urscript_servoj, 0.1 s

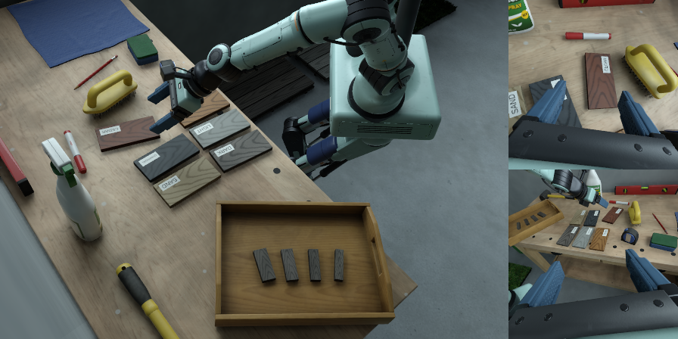R joints -26 -22 -12 137 48 34 82, 245 -39 261, 37 80 -48, 91 -41 3, 94. L joints 38 15 27 108 81 -13 84, 480 357 107, 70 14 -70, 27 -96 8, 80. Torso joints 270. Camera 253 1070 911, -2 -59 -81, -99 -10 10
servoj([-0.4481, -0.3883, -0.2098, 2.3985, 0.8396, 0.6012, 1.4322]) # right
rq_move(0) # right
servoj([0.6557, 0.2647, 0.4711, 1.8800, 1.4176, -0.2299, 1.4734]) # left
rq_move(38) # left
set_torso([0.270])

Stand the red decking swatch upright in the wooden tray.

servoj([0.5389, 0.4246, 0.4710, 1.7391, 1.4392, -0.4545, 1.4894]) # left
